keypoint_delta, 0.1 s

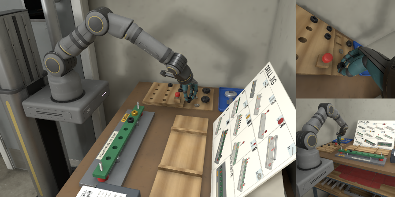R 161 488 896, 0 100 0, 74 0 68, 17, tips 13 23 105, 20 53 105, 5 52 105. Base. Camera 534, -2 48 88, 100 4 0

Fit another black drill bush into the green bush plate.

R464469469510501510489501490t501512497i499495498m500494498 B500500500
